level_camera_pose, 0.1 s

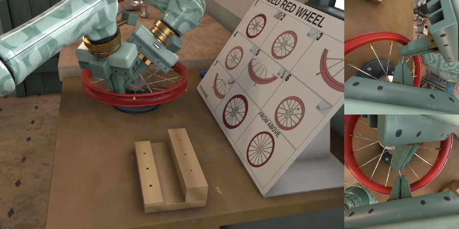R -107 331 667, 11 94 33, 95 0 -32, 2. L -94 325 703, -63 73 -27, -77 -63 10, 0. Base. Camera 406, 2 50 87, 100 -3 0
R473583417511594533595500468002 L476581426437573473423437510000 B500500500

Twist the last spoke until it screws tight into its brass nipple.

R473583416511594532595500468000 L476582426451582471413454518000
